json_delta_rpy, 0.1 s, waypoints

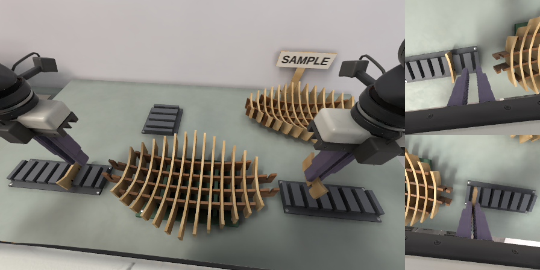R 326 -215 139, 0 -1 -100, 0 -100 1, 5. L 325 327 120, 0 -1 -100, 0 -100 1, 17. Base. Camera 146 7 470, 62 6 -78, 9 -100 0

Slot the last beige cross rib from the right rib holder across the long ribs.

{"right": {"position": {"x": 0.0, "y": 61.0, "z": -4.6}, "rotation": {"roll": 0.6, "pitch": -0.1, "yaw": -0.1}, "grip": 0.00}, "left": {"position": {"x": 0.0, "y": 54.8, "z": -15.5}, "rotation": {"roll": 0.6, "pitch": 0.2, "yaw": 0.3}}, "base": {"forward": -0.1, "left": 0.0, "turn_left": 0.0}}
